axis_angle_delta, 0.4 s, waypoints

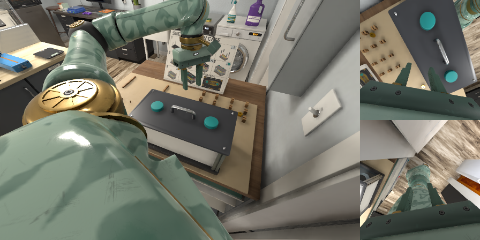R 262 -121 1187, 0 0 -100, -17 -99 0, 38. L 357 395 1121, -2 -15 -99, -100 9 0, 44. Base. Head 57 49. Camera 94 65 1412, 35 55 -76, 84 -54 0

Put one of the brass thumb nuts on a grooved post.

right position: 0.0 0.0 0.0; rotation: 0.35 0.93 -0.10 0.1
left position: 12.5 -3.7 -7.3; rotation: -0.34 -0.04 0.94 18.2
base: 0.0 0.0 0.0
head: -0.1 0.0
